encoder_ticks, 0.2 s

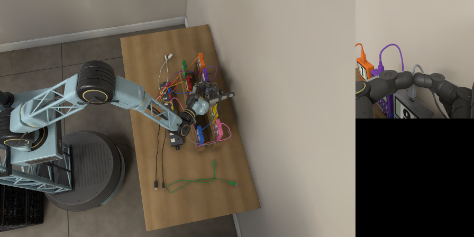R joints 2 52 -10 98 -52 -73 117, 950 73 269, 76 65 -4, 65 -76 2, 0, tips 0 -14 158, 30 107 171, 0 7 160, -30 43 185. Torso joints 513. Base. Camera 659 -485 1420, 7 34 -94, 98 -20 0
2071,2634,1939,3164,1462,1214,3384,0,0,-14,158,30,107,171,0,7,160,-30,43,185,513,0,0,2048

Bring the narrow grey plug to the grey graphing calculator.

2072,2636,1941,3165,1463,1210,3384,0,0,-11,156,30,110,169,0,3,157,-30,43,185,513,0,0,2048
